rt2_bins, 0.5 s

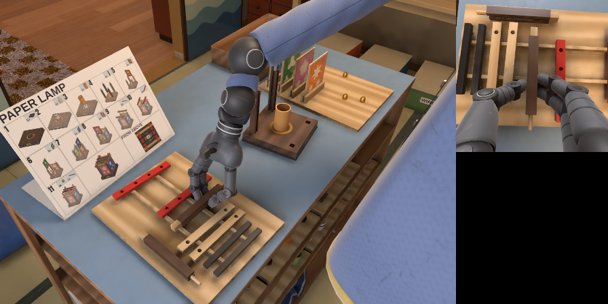R 578 67 54, -8 40 -91, 98 21 0, 13, tips 0 -19 176, 15 17 178, -15 17 178. Base. Camera 29 404 797, 60 -43 -68, -58 -81 0

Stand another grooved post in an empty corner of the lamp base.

0 128 128 153 128 128 128 255 128 128 128 128 128 128 128 128 128 128 128 128
